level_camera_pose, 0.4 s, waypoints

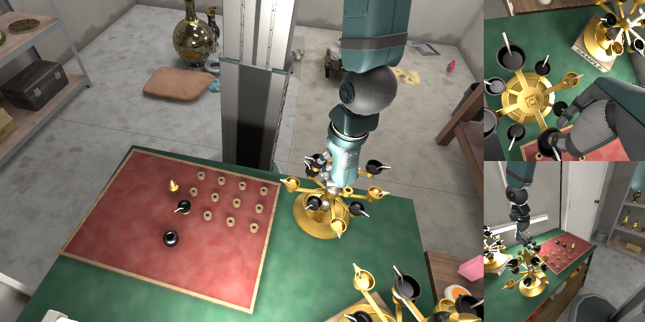R 196 468 375, -17 80 58, 23 61 -76, 4, tips 15 33 124, 16 60 126, 7 44 72. Base. Camera 700, 3 77 64, 100 -3 0
R549617344483580558523561424004t500500500i500500500m500500500 B500500500

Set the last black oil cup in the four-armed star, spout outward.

R541609343479580557527561425005m500500502
